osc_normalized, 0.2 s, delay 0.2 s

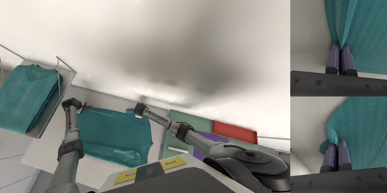R 340 -3 14, 0 0 -100, -88 48 0, 5. L 492 462 15, 0 0 -100, -88 48 0, 6. Base. Head -14 72. Camera 211 -12 852, 30 -7 -95, -23 -97 0

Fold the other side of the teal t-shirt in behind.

[0.000, 0.000, 0.000, 0.000, 0.000, 0.000, 0.85, -0.003, -0.002, 0.007, 0.000, 0.000, 0.000, 0.85, 0.000, 0.000, 0.000, 0.000, 0.000]
